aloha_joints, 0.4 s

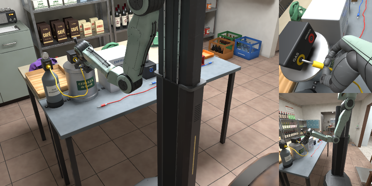R joints 78 11 102 -24 -82 120, 123 -606 251, 32 -68 -66, -91 -2 -41, 0, tips 21 44 129, 26 65 131, 8 54 76, -14 52 67. Torso joints 822. Base. Camera 769 835 947, -52 -69 -50, -78 62 -4
[1.370, 0.187, 1.785, -0.418, -1.426, 2.090, 0.00, 0.021, 0.044, 0.129, 0.026, 0.065, 0.131, 0.008, 0.054, 0.076, -0.014, 0.052, 0.067, 0.822, 0.000, 0.000, 0.000]

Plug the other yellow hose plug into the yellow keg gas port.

[1.377, 0.204, 1.746, -0.416, -1.405, 2.093, 0.00, 0.023, 0.050, 0.126, 0.026, 0.059, 0.128, 0.008, 0.054, 0.076, -0.014, 0.052, 0.067, 0.822, 0.000, 0.000, 0.000]
